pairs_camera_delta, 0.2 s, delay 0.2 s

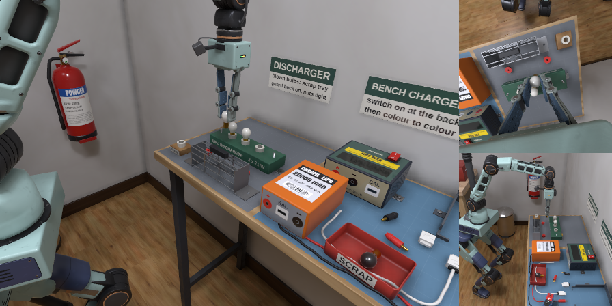R -7 -113 751, -4 87 48, -70 -37 61, 24. Base. Camera 417, 3 -87 -49

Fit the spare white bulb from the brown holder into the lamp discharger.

position x=+78 y=+15 z=-2 rotation rx=+0.0 ry=+0.2 rz=-0.3 grip=-6 | base forward=+0 left=+0 turn_left=+0.0
